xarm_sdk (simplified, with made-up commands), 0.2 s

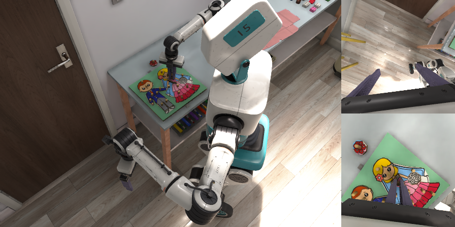R 403 -267 46, 0 0 -100, -100 5 0, 10. L 349 404 267, 0 0 -100, 0 -100 0, 128. Base. Camera 84 754 1304, 17 -52 -84, -96 -28 -2
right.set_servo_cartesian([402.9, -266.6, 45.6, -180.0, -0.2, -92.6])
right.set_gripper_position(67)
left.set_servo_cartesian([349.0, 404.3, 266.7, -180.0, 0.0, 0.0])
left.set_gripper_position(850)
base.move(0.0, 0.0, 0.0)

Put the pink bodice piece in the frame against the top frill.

right.set_servo_cartesian([402.7, -266.7, 43.1, -179.9, -0.2, -92.6])
right.set_gripper_position(1)
left.set_servo_cartesian([349.0, 404.5, 266.5, -180.0, 0.0, 0.0])
